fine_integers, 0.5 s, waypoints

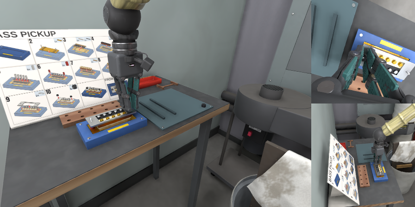R 785 -361 64, 0 0 -100, 17 98 0, 11. Camera 455 -71 274, 55 -71 -44, -79 -62 1
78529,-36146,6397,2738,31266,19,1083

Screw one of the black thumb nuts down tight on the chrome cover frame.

78481,-36301,6458,12397,28794,-135,38
